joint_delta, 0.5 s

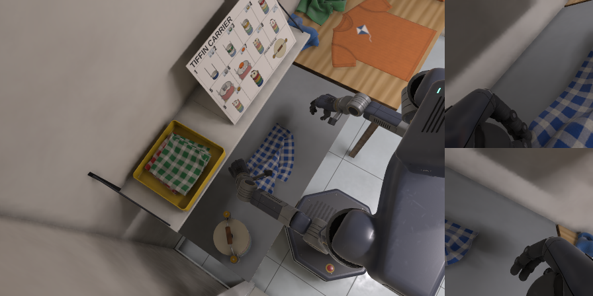R joints -25 -28 32 103 18 -39 6, 357 -286 129, 6 10 -99, 98 -21 4, 28, tips 15 25 125, 24 68 125, 6 69 125, -10 40 66, -22 39 60. L joints -19 11 19 65 32 -46 -46, 502 84 78, 0 -16 -99, -86 50 -8, 0, tips 17 -38 125, 23 -46 124, 8 -49 126, -10 -43 56, -22 -41 51. Torso joints 807. Base. Camera 206 372 1484, 29 -21 -93, -82 -56 -13

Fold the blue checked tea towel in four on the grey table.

R442589532427498482429501t500500500i500500500m500500500r500500499l500500499 Lt500481493i498506497m497510494r500500500l500500500 B500500500
